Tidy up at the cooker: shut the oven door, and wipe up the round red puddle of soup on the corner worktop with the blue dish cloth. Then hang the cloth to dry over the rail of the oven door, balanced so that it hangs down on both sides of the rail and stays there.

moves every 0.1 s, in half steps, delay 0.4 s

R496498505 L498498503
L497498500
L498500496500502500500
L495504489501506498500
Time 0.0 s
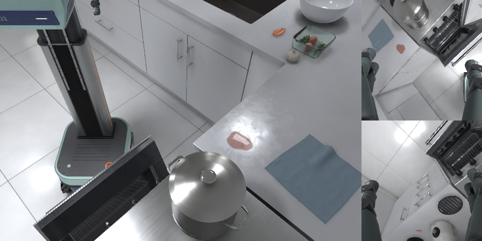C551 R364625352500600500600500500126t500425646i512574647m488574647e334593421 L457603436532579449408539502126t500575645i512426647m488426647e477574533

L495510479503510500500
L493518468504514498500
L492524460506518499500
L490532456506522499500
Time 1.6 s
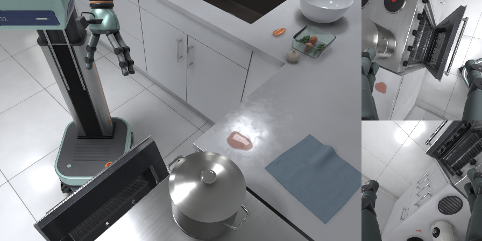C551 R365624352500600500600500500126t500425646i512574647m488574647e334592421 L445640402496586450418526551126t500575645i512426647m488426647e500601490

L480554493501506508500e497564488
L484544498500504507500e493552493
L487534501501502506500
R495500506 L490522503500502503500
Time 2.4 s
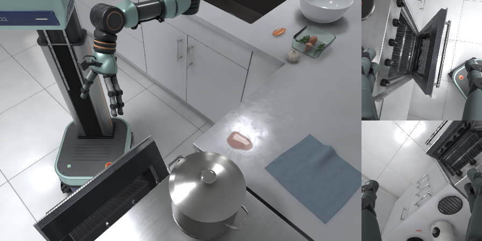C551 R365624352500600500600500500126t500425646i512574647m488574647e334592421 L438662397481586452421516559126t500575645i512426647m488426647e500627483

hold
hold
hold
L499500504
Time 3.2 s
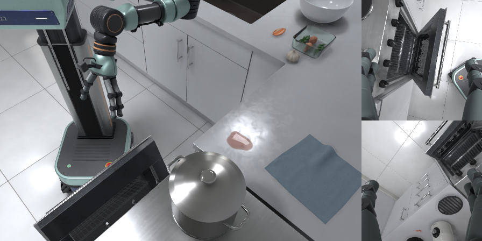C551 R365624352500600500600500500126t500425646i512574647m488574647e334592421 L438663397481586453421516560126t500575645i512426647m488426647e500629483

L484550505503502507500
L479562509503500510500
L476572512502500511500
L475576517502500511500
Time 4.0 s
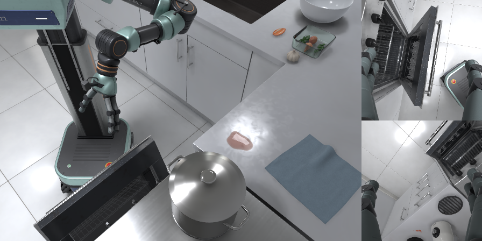C551 R365624352500600500600500500126t500425646i512574647m488574647e334592421 L430687399470584455421504561126t500575645i512426647m488426647e494650488

L477586552507490507500
L477582555508490506500
L479578559508490503500
L481568560509490501500
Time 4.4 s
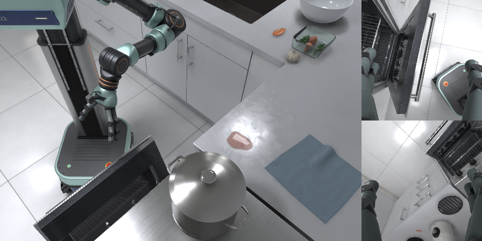C551 R365624352500600500600500500126t500425646i512574647m488574647e334592421 L425704406467584457418497557126t500575645i512426647m488426647e483666501

L484560560509490501500
L486554557510490500500
L489542549508490499500
L488534543506492499500
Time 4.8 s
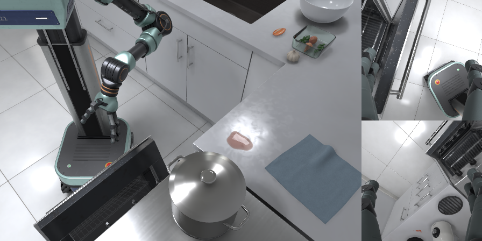C551 R364624352500600500600500500126t500425646i512574647m488574647e334592421 L421723420467585460414490549126t500575645i512426647m488426647e469675517

L491524533506496499500
L496514522504498498500
L498508513
hold
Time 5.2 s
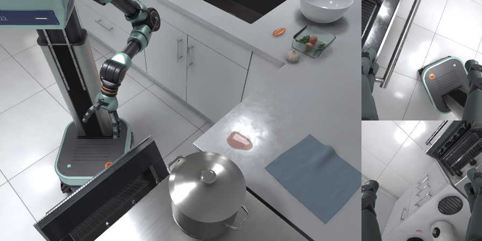C551 R364625352500600500600500500126t500425646i512574647m488574647e334592421 L418732430470588462411488543126t500575645i512426647m488426647e458677529

hold
hold
hold
hold
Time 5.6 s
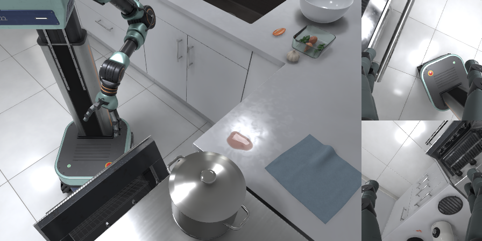C551 R364625352500600500600500500126t500425646i512574647m488574647e334592421 L418734433471588463410488542126t500575645i512426647m488426647e455677531

L498496503
L496494502
hold
L499498502
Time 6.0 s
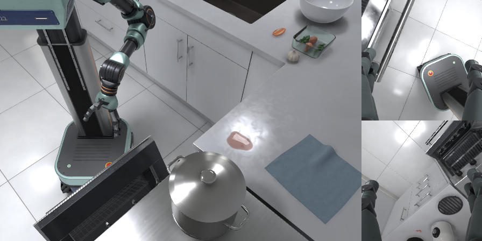C551 R364625352500600500600500500126t500425646i512574647m488574647e334592421 L418734433471588463410488542126t500575645i512426647m488426647e455677531

hold
L499502502t500497500i500504500m500504500
L502526501503498500500t500488500i500512500m500512500
L503556502506498499500t500488500i500512500m500512500
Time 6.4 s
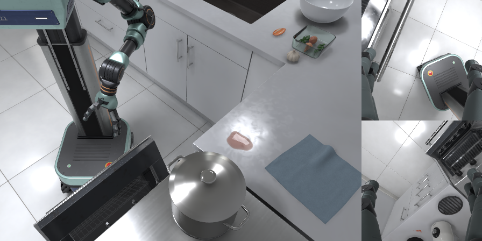C551 R364625352500600500600500500126t500425646i512574647m488574647e334592421 L418733433471588463410488542126t500575645i512426647m488426647e455677531

L497582508507500497500t500490500i500511500m500511500
L487596515510500497500t500493500i500511500m500511500
L478602516511502498500t500494500i500511500m500511500
L478602516508502499500t500495500i500511500m500511500
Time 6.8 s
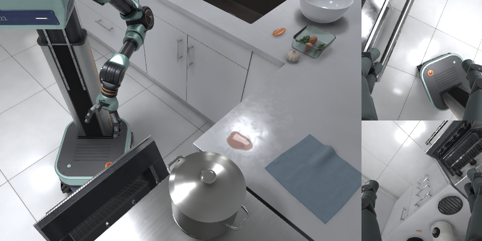C551 R365625352500600500600500500126t500425646i512574647m488574647e334592421 L419742433472589465410487541108t500564646i512438647m488438647e451679531

L490600507504502498500t500494500i500510500m500510500
L502592497t500493500i500504500m500504500
L524562478500500497500t500492500i500504500m500504500
L541524461496500495500t500497500i500500499m500500499
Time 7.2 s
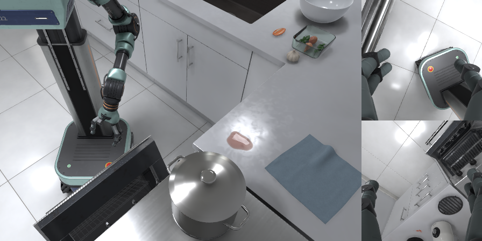C551 R364625352500600500600500500126t500425646i512574647m488574647e334592421 L415765436472592472410485542088t500556646i512451647m488451647e435685529

L552496449493500493500t500495500i500508500m500508500
L554478446490498493500t500500499i500501500m500501500
L562466431489500492500t500496499
L567464425489502492500i500482500
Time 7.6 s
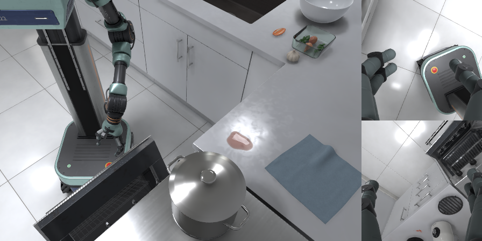C551 R364625352500600500600500500126t500425646i512574647m488574647e334592421 L420776430474592471410488542075t500550646i512461647m488455646e435689520

L570470424490502490500i500480500m500497500
L570474424490502490500i500478499
Re500506500 L570476427493502490500i500477499m500499500
L569478432494502488500i500480498
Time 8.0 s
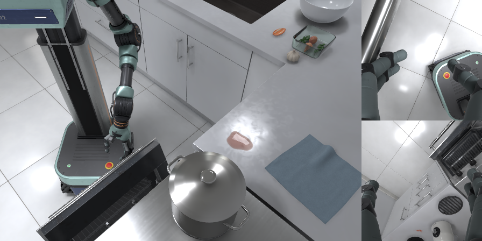C551 R364624353500600500600500500126t500425646i512574647m488574647e334592421 L431770420480591464409496541065t500546645i512470646m488457647e444689515

L566480437494502488500
L565480438492502487500
Re500500500 L559484446494500488500
L548488454495500489500i500497500
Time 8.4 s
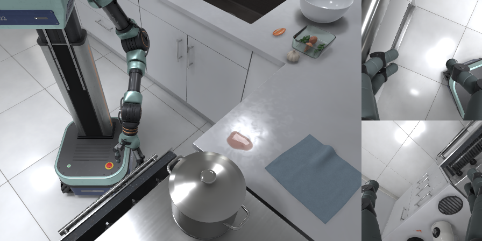C551 R364625352500600500600500500126t500425646i512574647m488574647e334592421 L447766403489590458410508542074t500545645i512453647m488456647e451688505

L540492462497500490500i500508501
L532492469497500490500i500511502
L517494483i500510501
L506496495
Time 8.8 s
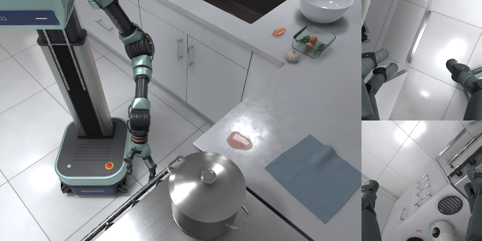C551 R365625352500600500600500501126t500425646i512574647m488574647e334593421 L459763392496589454411517542078t500545645i512444645m488456647e455688496

Li500503500
hold
L496494502
L495470506500494500500
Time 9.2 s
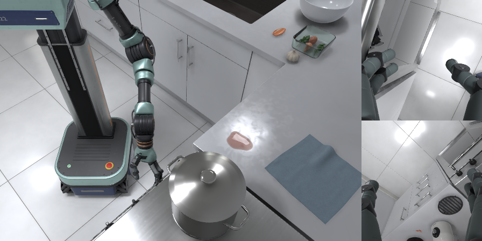C551 R364624352500600500600500500126t500425646i512574647m488574647e334593421 L463763388499589454411520542072t500545645i512456647m488456647e456688492

L493438513503486500500
L490410517504482501500i500499500
L489398522506478502500
L502392521509476501500
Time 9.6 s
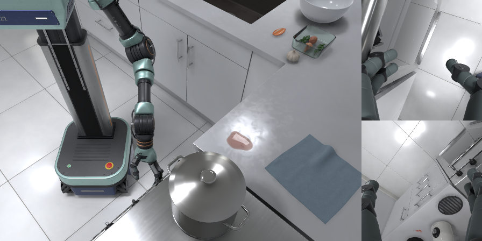C551 R365625352500600500600500500126t500425646i512574647m488574647e334592421 L463761389499589454411520540072t500545645i512457647m488456647e457687493

L519394518512474501500
L544404514514474501500
L566418511517474500500
L583430508519474501500
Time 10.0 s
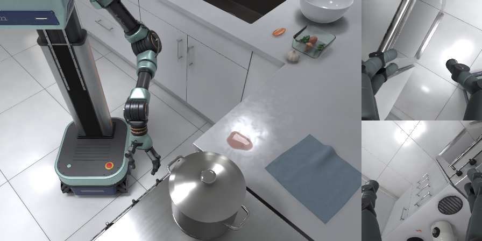C551 R364624352500600500600500500126t500425646i512574647m488574647e334592421 L462740393506591458405518526072t500545645i512456647m488456647e465683497

L590432509517474500500
L587430509516476499500
L582426510512476497500
L584426507508474496500
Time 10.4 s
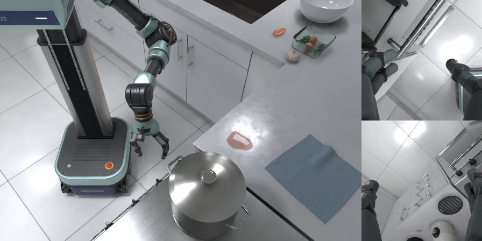C551 R365625352500600500600500500126t500425646i512574647m488574647e334592421 L478720395513595473401516507072t500545645i512456647m488456647e481669491

L585434502504474495500
L594442494499474494500
L595454488495476494500
L599464483489478492500
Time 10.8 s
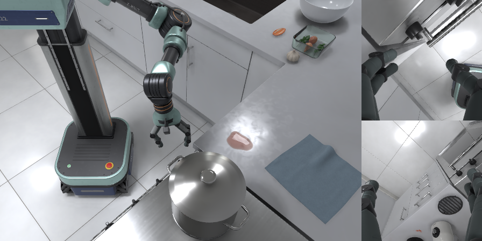C551 R365624352500600500600500500126t500425646i512574647m488574647e334592421 L497705397519597484402518490072t500545645i512456647m488456647e493652486

L605472482485480489500
L605476487487480488500
L606476493486480485500
L601480497483482485500
